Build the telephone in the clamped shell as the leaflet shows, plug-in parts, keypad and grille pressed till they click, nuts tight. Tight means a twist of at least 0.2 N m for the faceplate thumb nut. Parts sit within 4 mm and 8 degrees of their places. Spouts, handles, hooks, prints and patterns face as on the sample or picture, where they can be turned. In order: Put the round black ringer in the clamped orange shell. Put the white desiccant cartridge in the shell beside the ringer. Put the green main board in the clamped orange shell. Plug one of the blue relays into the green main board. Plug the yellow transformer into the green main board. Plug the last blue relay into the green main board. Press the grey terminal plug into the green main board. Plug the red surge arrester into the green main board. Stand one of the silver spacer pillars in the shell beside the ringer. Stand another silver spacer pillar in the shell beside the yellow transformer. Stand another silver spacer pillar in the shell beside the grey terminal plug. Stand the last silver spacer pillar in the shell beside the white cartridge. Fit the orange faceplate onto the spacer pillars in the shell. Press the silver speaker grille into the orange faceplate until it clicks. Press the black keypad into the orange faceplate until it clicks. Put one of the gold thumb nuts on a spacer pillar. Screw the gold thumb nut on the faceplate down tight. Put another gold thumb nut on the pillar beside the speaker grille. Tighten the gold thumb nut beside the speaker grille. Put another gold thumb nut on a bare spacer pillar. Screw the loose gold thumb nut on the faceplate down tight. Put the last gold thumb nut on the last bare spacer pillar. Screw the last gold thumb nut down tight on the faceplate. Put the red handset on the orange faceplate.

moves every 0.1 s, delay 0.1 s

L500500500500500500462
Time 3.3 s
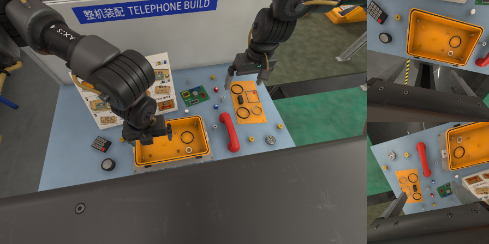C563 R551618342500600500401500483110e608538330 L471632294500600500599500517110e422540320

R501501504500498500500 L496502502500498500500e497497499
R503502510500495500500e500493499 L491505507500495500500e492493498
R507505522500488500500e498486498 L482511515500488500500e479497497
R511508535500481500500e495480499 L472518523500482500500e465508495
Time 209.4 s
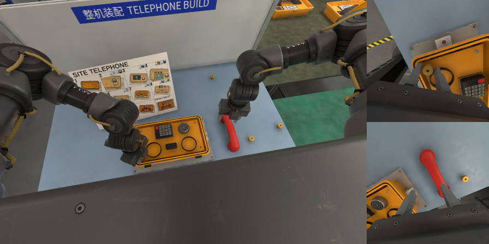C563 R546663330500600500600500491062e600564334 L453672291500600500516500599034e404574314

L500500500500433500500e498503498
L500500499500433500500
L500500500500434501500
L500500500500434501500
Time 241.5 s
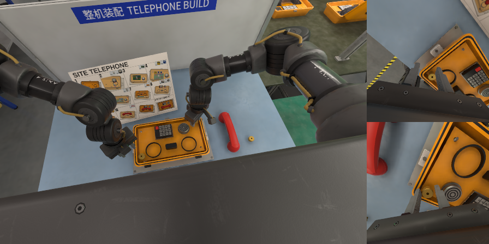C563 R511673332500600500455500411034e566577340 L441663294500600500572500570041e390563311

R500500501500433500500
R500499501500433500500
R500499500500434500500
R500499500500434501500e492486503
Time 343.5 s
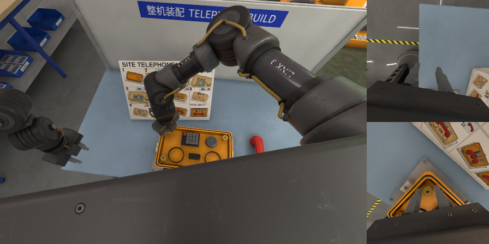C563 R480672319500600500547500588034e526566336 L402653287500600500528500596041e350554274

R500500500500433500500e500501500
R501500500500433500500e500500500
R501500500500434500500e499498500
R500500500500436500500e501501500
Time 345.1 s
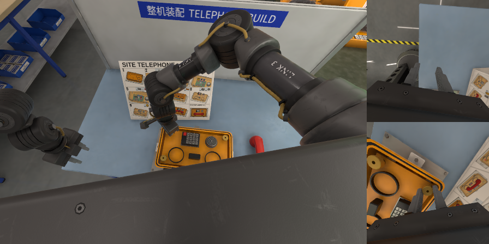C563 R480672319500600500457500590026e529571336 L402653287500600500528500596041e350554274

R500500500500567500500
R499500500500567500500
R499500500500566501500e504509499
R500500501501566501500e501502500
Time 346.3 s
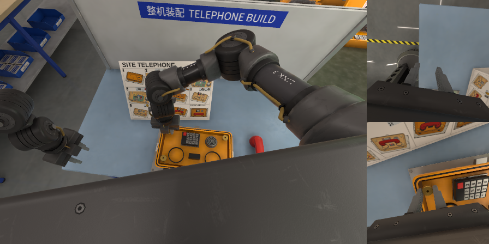C563 R480672319500600500599500484026e533578335 L402653287500600500528500596041e350554274

R501500502501524500500
R501500502501523500500
R501500501501523500500
R501500501501523500500e500496501
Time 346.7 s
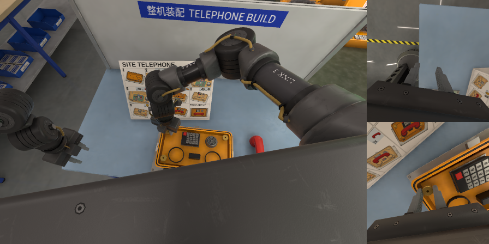C563 R480672319500600500589500454026e533578335 L402653288500600500528500596041e350554274

R501500501501524500500e497493501
R501500501501524500500
R502500501501524500500
R502500501500524500500
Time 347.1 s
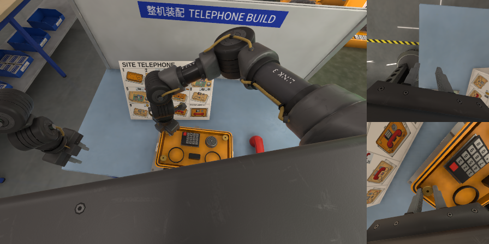C563 R480672319500600500570500429026e532578335 L402653288500600500528500596041e350554274

R502500501500524500500e501501500
R502500501500524500500e497494501
R501500500500495500500e500500500
R500500499
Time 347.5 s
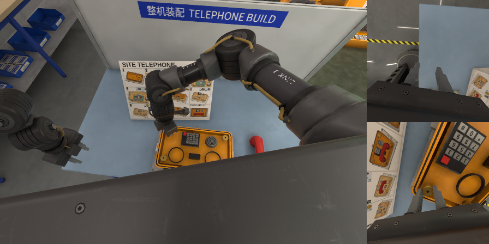C563 R480672319500600500549500413026e532578335 L402653287500600500528500596041e350554274

hold
hold
hold
R500500499500505500500e498495501
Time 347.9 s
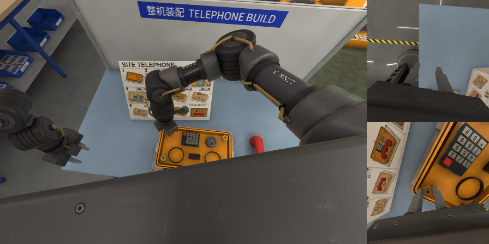C563 R480672319500600500558500419026e533579335 L402653287500600500528500596041e350554274

R500500499500511500500e497493501
R500500499500516500500
R500500499500517500500
R501500500500512500500
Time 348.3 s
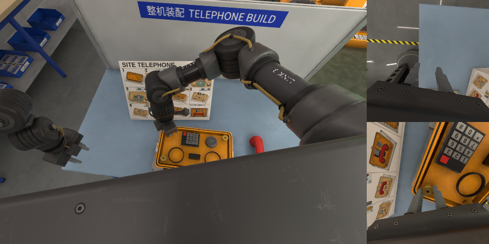C563 R480672319500600500548500412026e532577335 L402653287500600500528500596041e350554274

R501500500
hold
hold
R501500500500501500515
hold
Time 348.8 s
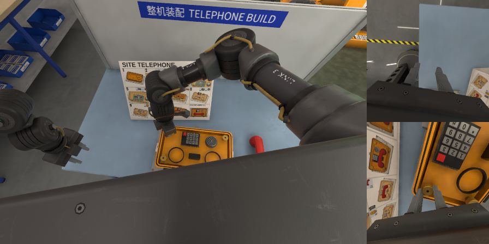C563 R480672319500600500541500409026e532578335 L402653287500600500528500596041e350554274

hold
hold
hold
hold
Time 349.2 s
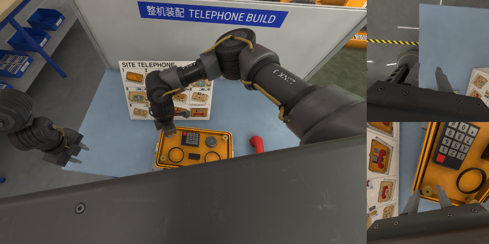C563 R480672319500600500541500409041e532578335 L402653287500600500528500596041e350554274

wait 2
R500492499
R502485499500498500500e498481505
R517482496500494500500e508472510
R536486491500489500500
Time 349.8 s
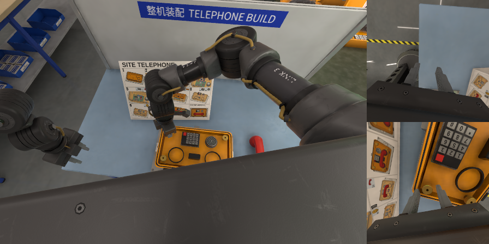C563 R480669319500600500542500409041e533572337 L402653287500600500528500596041e350554274

R555492487500486500500
R565497485499483500500
R571499484499481499500
R570499483499481499500e554497505
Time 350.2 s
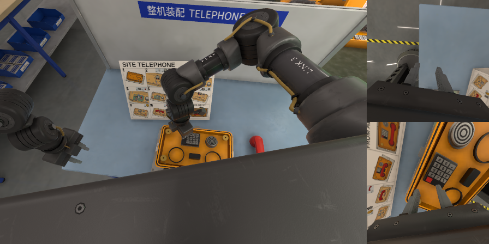C563 R498666315500600500556500417041e546569341 L402653287500600500528500596041e350554274

R569500483500481500500e560501501
R568500483500481500500e564505496
R569500483500481500500
R570500484500481499500
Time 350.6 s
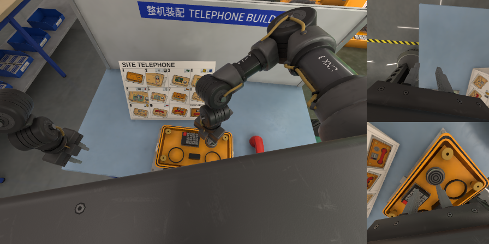C563 R528666308500600500578500437041e576570340 L402653287500600500528500596041e350554274

R569500484500481499500
R568500483499481500500
R569500483499481500500
R568501484500482500500
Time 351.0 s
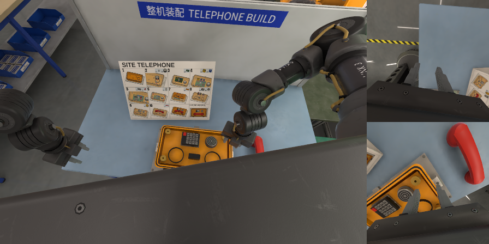C563 R551666302500600500590500456041e598571333 L401653287500600500528500596041e350554274

R565503484500482500500e581491440
R558506486501484500500
R546512489500487500500
R534516492500490500500
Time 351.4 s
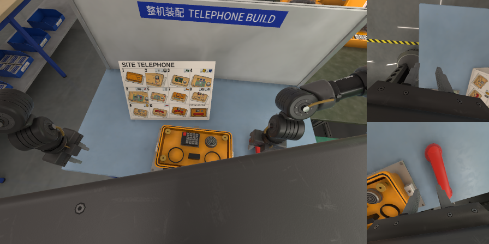C563 R575667297500600500598500478041e629568311 L401653287500600500528500596041e349554274

R519516497500494500500
R508514499
R501509501
hold
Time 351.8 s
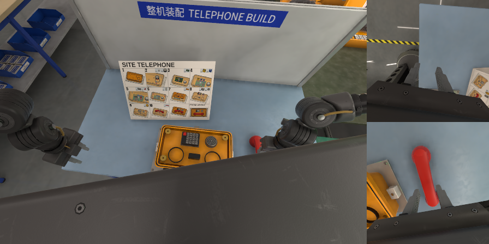C563 R585673294500600500599500487041e638569299 L401653287500600500528500596041e350554274

hold
hold
hold
hold
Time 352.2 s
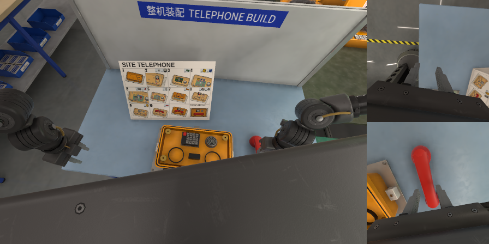C563 R585673294500600500599500487041e639569299 L401653287500600500528500596041e350554274

R500500500500500500508
hold
hold
hold
hold
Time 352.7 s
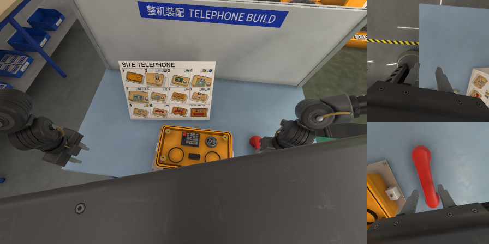C563 R585673294500600500599500487049e638569299 L401653287500600500528500596041e350554274

hold
R500502500
R499505499500499500500
R499512499
R499519499501499500500
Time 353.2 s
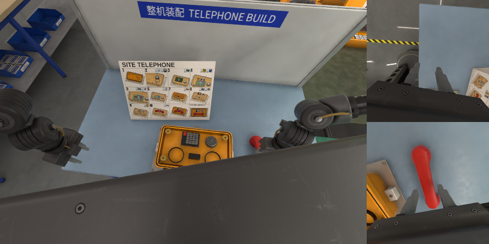C563 R585676294500600500599500488049e638571300 L402653287500600500528500596041e350554274

R499522500
R499520500
R500516500
R500511500
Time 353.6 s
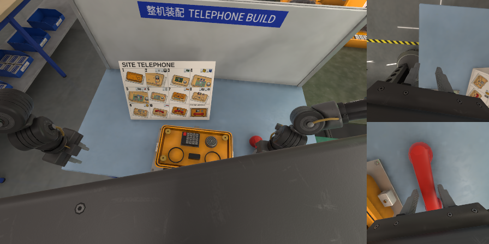C563 R585683294500600500599500488049e636576300 L401653287500600500528500596041e350554274

R500506500
hold
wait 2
R500500499500500500472
hold
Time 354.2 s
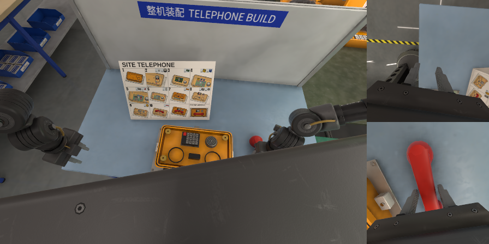C563 R585685294500600500599500488049e636576300 L401653287500600500528500596041e350554274

hold
hold
hold
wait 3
R500492500
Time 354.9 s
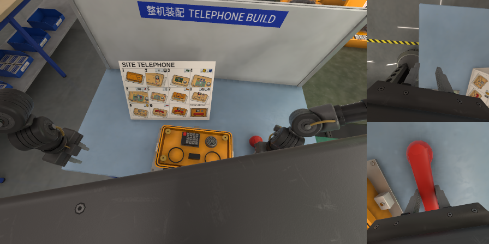C563 R585685294500600500599500488035e636576300 L401653287500600500528500596041e350554274

R498483501500499500500
R494467504500497500500e499482508
R487455510500493500500
R475450519500486500500
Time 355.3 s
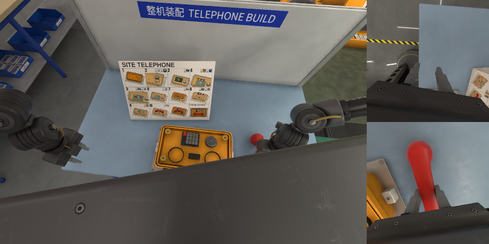C563 R583677295500600501600500490035e636573300 L401653287500600500528500596041e350554274

R463452527499479500500
R451460531499472499500
R444470531500467499500e434482562
R436480525500463499500e425487560
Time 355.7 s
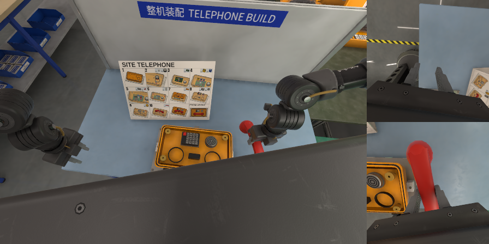C563 R569660305500600500598500520035e626565316 L401653287500600500528500596041e350554274

R433487517500460500500e419492549
R432493505500460500500e418500540
R433497494501460501500e415504530
R434499481500460501500e408503523
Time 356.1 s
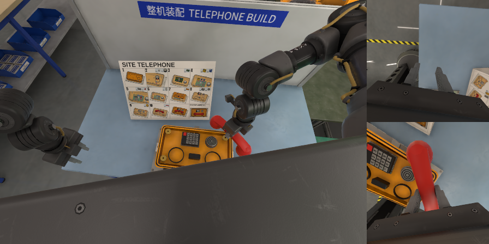C563 R543655310500600500575500566035e596561336 L402653287500600500528500596041e350554274

R435500473500461500500e400498516
R442502466500464500500e403501505
R449504463500469500500e413507496
R461508466500476500500e434513492
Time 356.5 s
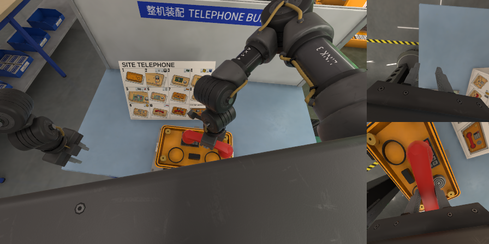C563 R517657298500600500528500596035e551563342 L402653287500600500528500596041e350554274

R472511473500483501500e452516489
R485513484500490501500
R495513493
R499509499500499500500
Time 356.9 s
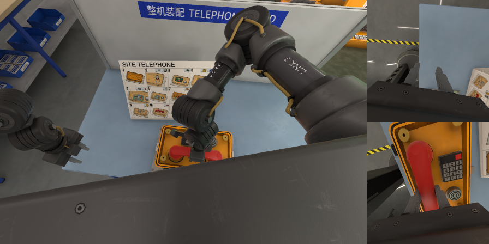C563 R509661291500600500512500599035e538568339 L402653287500600500528500596041e350554274

R500506500
hold
hold
hold
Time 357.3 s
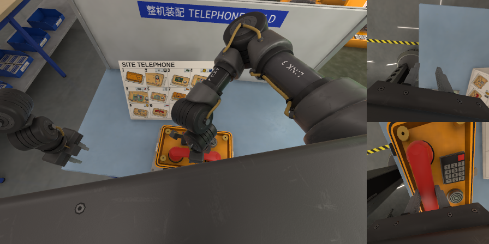C563 R509663290500600500512500599035e538571339 L402653287500600500528500596041e350554274

hold
R501501501
R501503501
R500506500
R500507500
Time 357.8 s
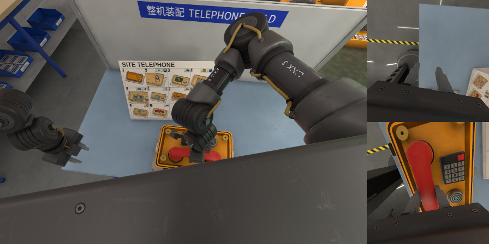C563 R509664291500600500512500599035e539571339 L402653287500600500528500596041e350554274

R500508500
R500508500
R500506500
R500503500
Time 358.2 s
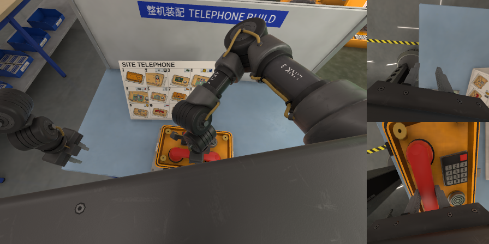C563 R509667291500600500512500599035e540575338 L402653287500600500528500596041e350554274

R501501500
hold
hold
R500500500
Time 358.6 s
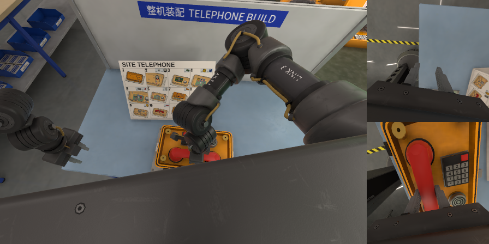C563 R509668291499600500512500599035e540575338 L402653287500600500528500596041e350554274

hold
R500501500500500499535
hold
hold
hold
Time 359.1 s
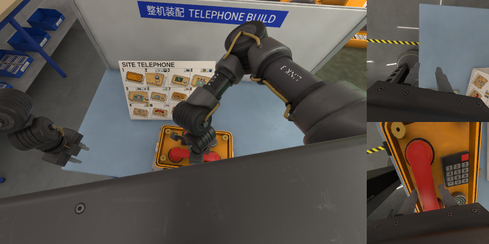C563 R509668291500600500512500599061e540575338 L402653287500600500528500596041e350554274

hold
hold
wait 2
R500492500500500501500
R502483501
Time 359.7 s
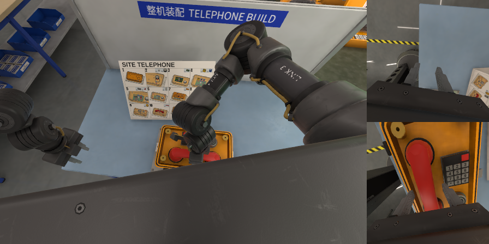C563 R509668291500600500512500599070e540575338 L402653287500600500528500596041e350554274

R506471505
R511462510
R518458517
R522460521499500500500
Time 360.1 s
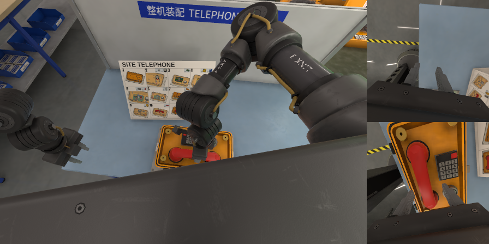C563 R513654295499600500512500599070e544562341 L402653287500600500528500596041e350554274

R524468522
R522476520
R516485514
R510490509e516486500
